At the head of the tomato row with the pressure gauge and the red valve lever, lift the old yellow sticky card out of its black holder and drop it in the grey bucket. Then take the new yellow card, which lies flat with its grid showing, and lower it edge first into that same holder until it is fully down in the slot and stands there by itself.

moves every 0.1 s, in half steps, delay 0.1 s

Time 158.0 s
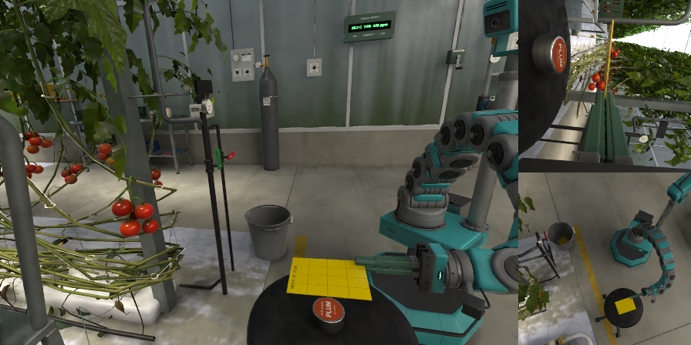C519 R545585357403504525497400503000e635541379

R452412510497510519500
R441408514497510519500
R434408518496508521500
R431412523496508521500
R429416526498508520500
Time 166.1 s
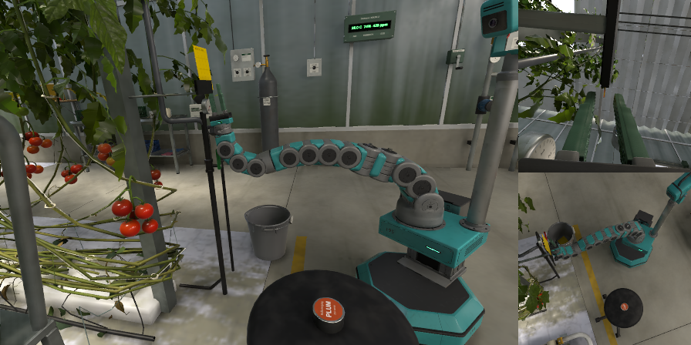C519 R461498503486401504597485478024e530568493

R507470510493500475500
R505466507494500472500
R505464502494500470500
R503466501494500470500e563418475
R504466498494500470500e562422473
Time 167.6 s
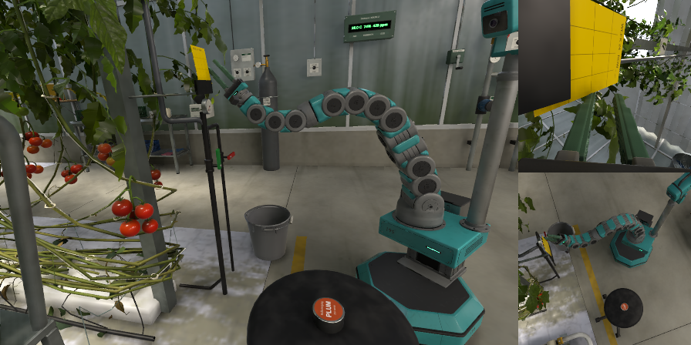C519 R461481498435425515573433484024e566520481

R499498478
R501498487
hold
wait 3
R503498501
R502498504
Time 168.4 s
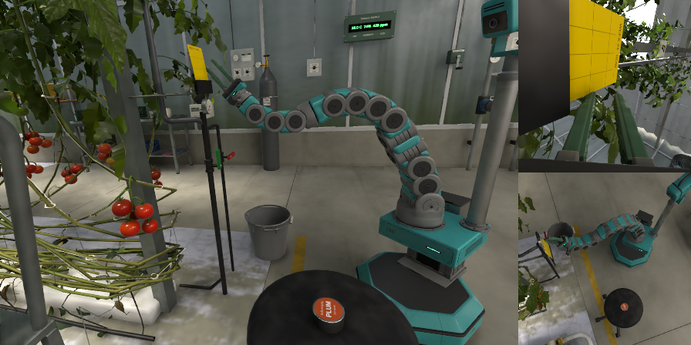C519 R460481495435425515573433484024e565520479

hold
hold
R504500500
R515508500
R529518496499502498500
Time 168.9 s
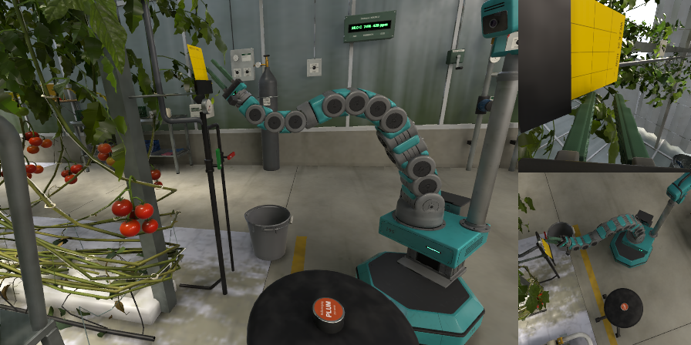C519 R460481496435426515573433484024e565520479

R544528486498504496500
R552536473498506494500
R554548464497508493500
R561550454495508493500
R560552448495508493500
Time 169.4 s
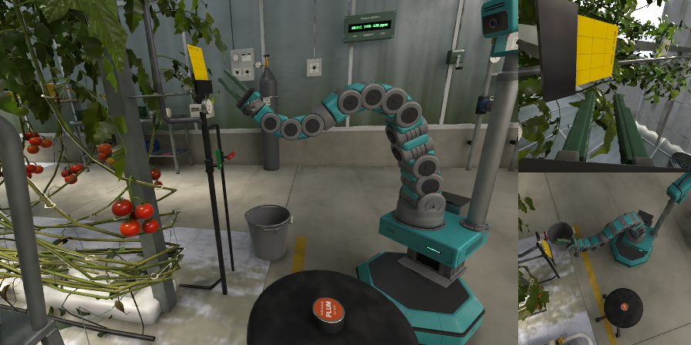C519 R473492489432429519569430482024e575518473

R558554447497510493500e542502441
R558552447495510493500e540502441
R558548447495508493500e538504447
R549548453495508493500
R541540458496506495500
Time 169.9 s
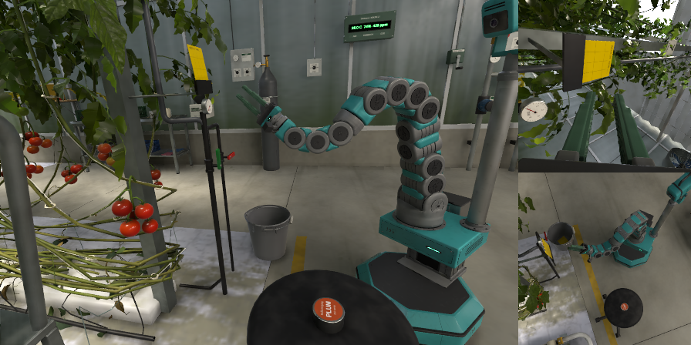C519 R490507473429435528561424480024e589518456

R532530469497504497500
R524520479499504498500
R511510491
hold
R501498502
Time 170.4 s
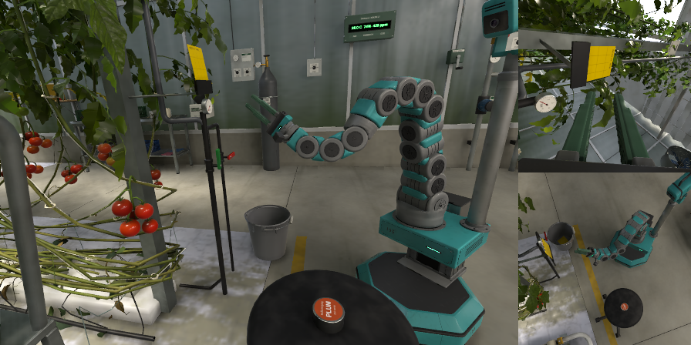C519 R495513468428437530559422479024e592519452

hold
hold
hold
hold
hold
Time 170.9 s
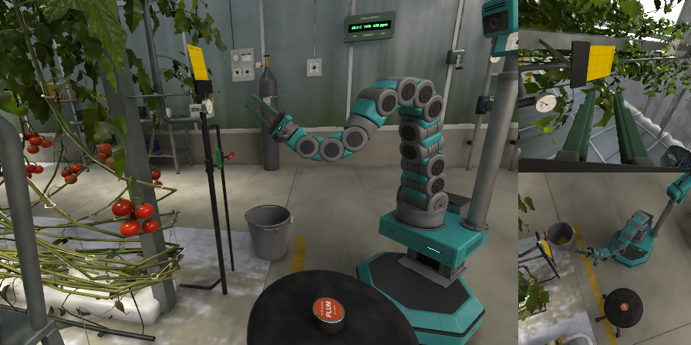C519 R495513468428437530560422479024e592519452

hold
hold
